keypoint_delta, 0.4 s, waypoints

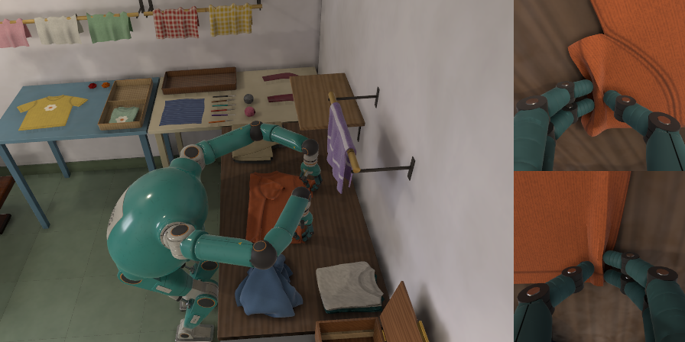R 115 1372 1116, 2 100 0, 100 -2 5, 10, tips 0 -14 145, 12 12 147, -12 12 147. L 183 1372 1409, 5 100 3, -86 3 51, 10, tips 0 13 145, 12 -15 146, -12 -13 147. Base. Camera 2170, -3 67 74, 100 5 0

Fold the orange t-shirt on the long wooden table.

R496503500509500500490500499t500508500i500491500m500491500 L497504502507499497490500507t500494500i500506500m500507500 B500500500
